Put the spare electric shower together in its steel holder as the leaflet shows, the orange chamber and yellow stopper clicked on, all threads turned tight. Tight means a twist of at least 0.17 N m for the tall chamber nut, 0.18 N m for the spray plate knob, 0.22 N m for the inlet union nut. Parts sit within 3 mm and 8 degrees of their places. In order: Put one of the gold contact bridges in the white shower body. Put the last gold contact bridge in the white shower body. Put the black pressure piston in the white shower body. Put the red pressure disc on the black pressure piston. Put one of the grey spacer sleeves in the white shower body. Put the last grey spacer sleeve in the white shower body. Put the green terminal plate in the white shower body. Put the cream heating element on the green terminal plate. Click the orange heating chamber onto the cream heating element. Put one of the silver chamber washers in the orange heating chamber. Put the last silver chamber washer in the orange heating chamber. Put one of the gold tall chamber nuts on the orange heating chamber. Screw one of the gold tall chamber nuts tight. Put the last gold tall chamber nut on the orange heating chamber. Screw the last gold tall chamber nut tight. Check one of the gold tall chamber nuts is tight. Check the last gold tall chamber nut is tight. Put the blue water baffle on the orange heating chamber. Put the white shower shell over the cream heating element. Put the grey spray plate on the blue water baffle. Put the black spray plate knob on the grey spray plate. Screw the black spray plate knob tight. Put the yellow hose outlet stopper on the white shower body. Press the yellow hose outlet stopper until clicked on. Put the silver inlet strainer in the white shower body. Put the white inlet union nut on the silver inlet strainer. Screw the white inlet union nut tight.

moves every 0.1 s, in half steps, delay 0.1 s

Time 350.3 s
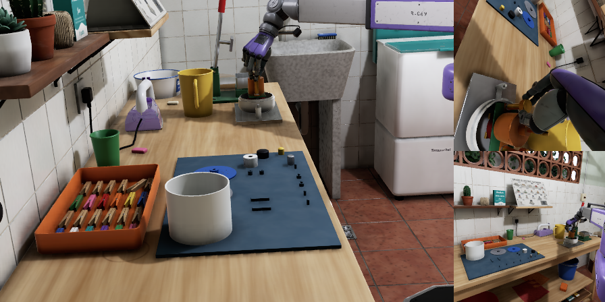C519 R522594712480596521445507417017t516531621i524564623m506563621r492530573l482531565e563543709

R496500496500580500500t500514496i499491498m500496499r500499496l502500496
R496498498500596500500t501512496i498493498m500497499r500499496l501500496
R494500497500604500500t502514495i498493498m500496498r500499496
R494500499502604500500t502516495i498492498m500494498r500499496l500500497
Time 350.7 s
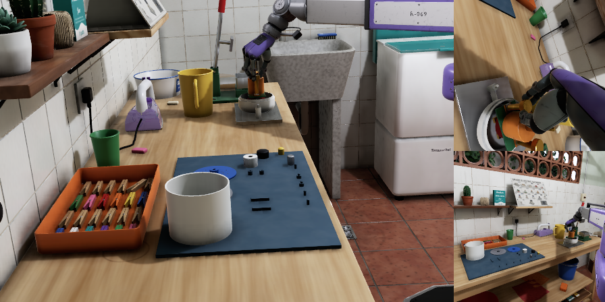C519 R522594712496596527408507462017t514531621i524564623m506563622r492529569l483531560e567543696

R494498499502604500500t502517494i498491498r500500496l500500497
R494498501502602500500r500500496
R496500504502604500500
R496498504504594500500t501508497i499495499m500497499r500500499
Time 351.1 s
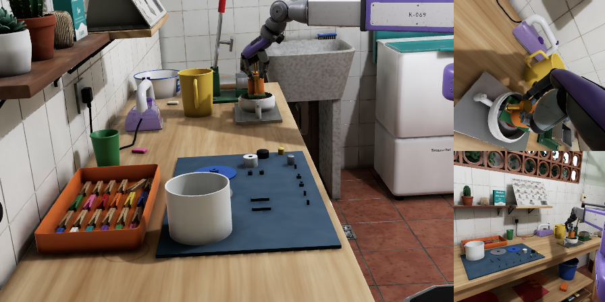C519 R522594712513596524403507522017t514531621i524563623m506563622r492528565l483531557e565543684

R496498504504574500500t499500500i501500500m500501500r500500502l500500501
Rt500499500i500501500
R500500500502496498500m500501500r500500501
R502500496500452498500
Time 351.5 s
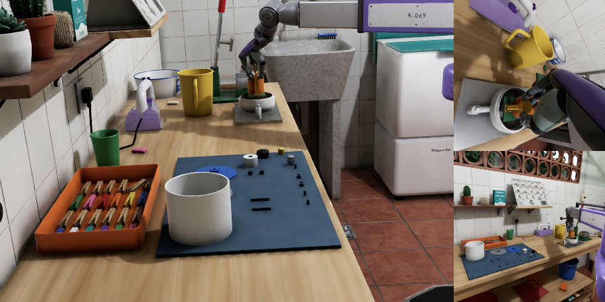C519 R521594712521596519418507557021t514528622i524564623m506564622r492528567l483531558e557543677

R504500496500420498500
R506498499500404500500
R506498499500398502500
R506498501498396502500t500502499
